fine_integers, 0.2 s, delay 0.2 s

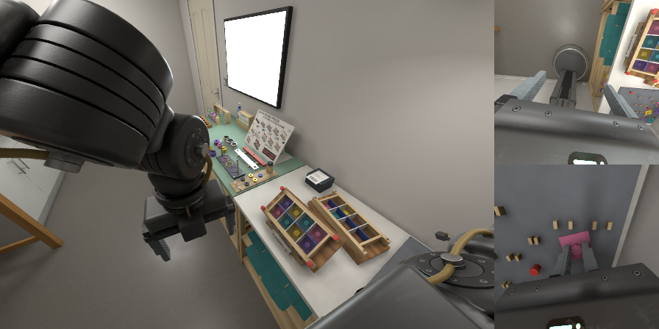R 54 -826 885, 0 0 -100, 37 -93 0, 20. L 316 -19 1285, 0 0 -100, 0 -100 0, 110. Base. Camera 129 -35 1588, 73 -32 -60, -40 -91 0
5379,-82598,88511,-30813,-5885,27,2024,31571,-1942,128464,-31414,4,5,11000,0,0,0

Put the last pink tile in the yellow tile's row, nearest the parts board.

7074,-81390,92452,-30942,-5130,36,26,31580,-1947,128463,-31411,5,4,11000,-8,-1,-2
